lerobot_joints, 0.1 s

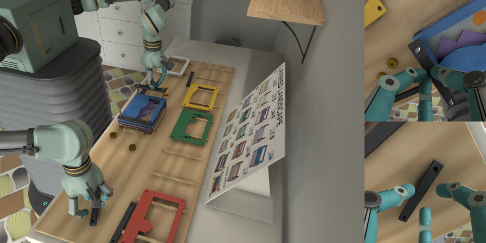R joints 94 69 -105 102 -119 94 -18, 449 -425 862, 0 0 -100, -92 -38 0, 34, tips 0 -25 147, 22 13 147, -22 12 146. L joints 98 25 -97 109 -116 101 -37, 446 68 928, 0 0 -100, 0 -100 0, 3, tips 0 17 146, 5 -3 146, -5 -3 146. Torso joints 325. Base. Camera 770 -735 1499, -19 73 -66, 96 28 3
{"right_j1.pos": 94.4, "right_j2.pos": 68.8, "right_j3.pos": -105.0, "right_j4.pos": 102.1, "right_j5.pos": -119.4, "right_j6.pos": 94.4, "right_j7.pos": -17.8, "right_grip.pos": 24, "right_thumb_x.pos": 0.0, "right_thumb_y.pos": -24.7, "right_thumb_z.pos": 146.9, "right_index_x.pos": 21.8, "right_index_y.pos": 12.6, "right_index_z.pos": 146.6, "right_middle_x.pos": -21.6, "right_middle_y.pos": 12.3, "right_middle_z.pos": 146.5, "left_j1.pos": 97.9, "left_j2.pos": 24.5, "left_j3.pos": -97.2, "left_j4.pos": 109.2, "left_j5.pos": -116.0, "left_j6.pos": 101.0, "left_j7.pos": -37.4, "left_grip.pos": 2, "left_thumb_x.pos": 0.0, "left_thumb_y.pos": 16.8, "left_thumb_z.pos": 146.0, "left_index_x.pos": 4.8, "left_index_y.pos": -2.7, "left_index_z.pos": 145.6, "left_middle_x.pos": -5.0, "left_middle_y.pos": -2.6, "left_middle_z.pos": 145.8, "t1.pos": 325.4, "forward.pos": 0.0, "left.pos": 0.0, "turn_left.pos": 0.0}

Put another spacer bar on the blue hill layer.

{"right_j1.pos": 94.4, "right_j2.pos": 68.8, "right_j3.pos": -105.0, "right_j4.pos": 102.1, "right_j5.pos": -119.4, "right_j6.pos": 94.4, "right_j7.pos": -17.8, "right_grip.pos": 24, "right_thumb_x.pos": 0.0, "right_thumb_y.pos": -24.8, "right_thumb_z.pos": 146.5, "right_index_x.pos": 21.7, "right_index_y.pos": 12.2, "right_index_z.pos": 146.4, "right_middle_x.pos": -20.9, "right_middle_y.pos": 11.8, "right_middle_z.pos": 146.4, "left_j1.pos": 97.6, "left_j2.pos": 24.6, "left_j3.pos": -97.4, "left_j4.pos": 109.1, "left_j5.pos": -116.2, "left_j6.pos": 100.8, "left_j7.pos": -37.4, "left_grip.pos": 19, "left_thumb_x.pos": 0.0, "left_thumb_y.pos": -7.2, "left_thumb_z.pos": 131.6, "left_index_x.pos": -24.2, "left_index_y.pos": 14.3, "left_index_z.pos": 118.6, "left_middle_x.pos": 24.0, "left_middle_y.pos": 14.4, "left_middle_z.pos": 118.8, "t1.pos": 325.4, "forward.pos": 0.0, "left.pos": -0.1, "turn_left.pos": 0.0}
